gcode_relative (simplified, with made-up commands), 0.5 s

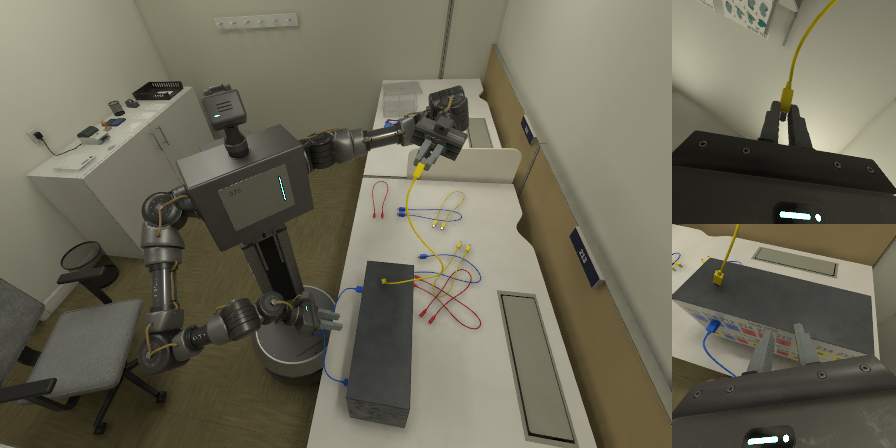R 508 30 278, 38 74 -55, 93 -30 23, 29. L 527 279 736, 47 -88 -2, 86 46 -22, 13. Base. Camera 924 -139 1127, -63 31 -71, 52 85 -9

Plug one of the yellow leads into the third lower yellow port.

T1 G91 G1 X79.1 Y-32.1 Z78.0 A4.1 B-2.2 C8.7 S28.8
T2 G91 G1 X64.2 Y-59.6 Z-134.7 A-13.5 B11.1 C6.0 S0.0
